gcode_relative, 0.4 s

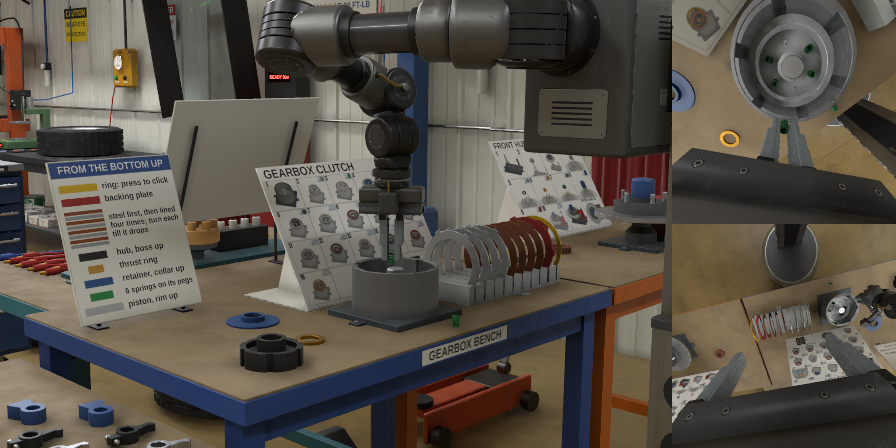R 356 -150 1355, 0 0 -100, 0 100 0, 110. L 396 186 952, 0 0 -100, -84 -54 0, 12. Camera -720 1420 1268, 71 -69 -16, -70 -71 0

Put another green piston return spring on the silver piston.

T2 G91 G1 X6.8 Y-27.4 Z-0.3 A-0.1 B-0.2 C10.6 S0.0
